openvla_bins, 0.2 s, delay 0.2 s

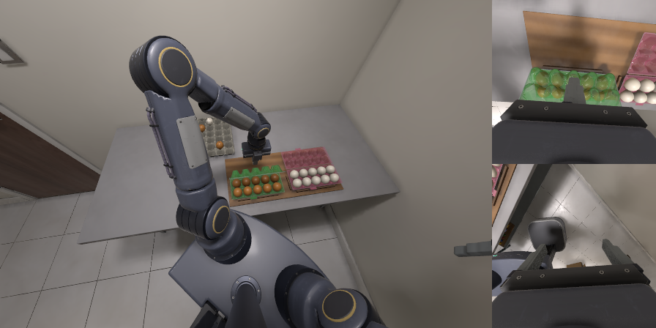R 528 223 345, 0 53 85, 82 49 -30, 110. L 41 -10 737, 1 53 85, 99 -13 7, 0. Base. Head 35 58. Camera 1567, 0 -53 -85

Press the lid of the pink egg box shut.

128 128 128 128 128 128 255 132 152 128 128 128 128 1 128 128 128 128 128
